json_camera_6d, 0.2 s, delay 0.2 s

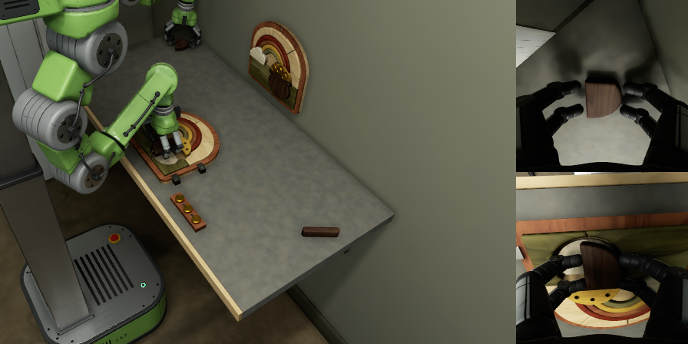R -280 -76 1360, -14 64 76, -57 -67 47, 43, tips 18 -30 132, 18 28 130, -18 28 130, -18 -29 130. L -298 -502 1790, -21 68 70, 97 9 21, 52, tips 19 34 134, 18 -34 134, -18 -34 134, -18 34 134. Base. Camera 984, 10 -69 -72
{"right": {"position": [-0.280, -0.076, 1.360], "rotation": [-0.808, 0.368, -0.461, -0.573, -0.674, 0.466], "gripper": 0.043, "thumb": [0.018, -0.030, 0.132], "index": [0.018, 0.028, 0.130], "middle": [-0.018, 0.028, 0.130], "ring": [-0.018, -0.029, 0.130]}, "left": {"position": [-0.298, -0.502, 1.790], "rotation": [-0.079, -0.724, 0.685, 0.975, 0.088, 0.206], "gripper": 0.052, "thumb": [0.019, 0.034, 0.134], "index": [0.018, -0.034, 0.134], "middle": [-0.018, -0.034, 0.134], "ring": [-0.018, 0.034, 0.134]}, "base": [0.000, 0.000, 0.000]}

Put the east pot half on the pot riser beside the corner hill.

{"right": {"position": [-0.282, -0.073, 1.363], "rotation": [-0.808, 0.367, -0.461, -0.572, -0.675, 0.466], "gripper": 0.028, "thumb": [0.018, -0.025, 0.130], "index": [0.018, 0.018, 0.127], "middle": [-0.018, 0.019, 0.127], "ring": [-0.018, -0.019, 0.127]}, "left": {"position": [-0.299, -0.500, 1.793], "rotation": [-0.079, -0.725, 0.685, 0.975, 0.087, 0.205], "gripper": 0.042, "thumb": [0.019, 0.028, 0.131], "index": [0.018, -0.029, 0.131], "middle": [-0.018, -0.029, 0.131], "ring": [-0.018, 0.029, 0.131]}, "base": [0.000, 0.000, 0.000]}
